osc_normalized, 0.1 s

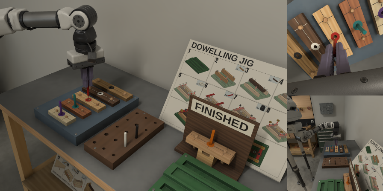R 641 -95 93, -1 0 -100, -93 37 1, 6. Base. Camera 44 -669 571, 73 43 -54, 53 -84 5

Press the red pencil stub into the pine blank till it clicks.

[0.000, 0.000, 0.000, 0.000, 0.000, 0.000, 1.00, 0.000, 0.000, 0.000]
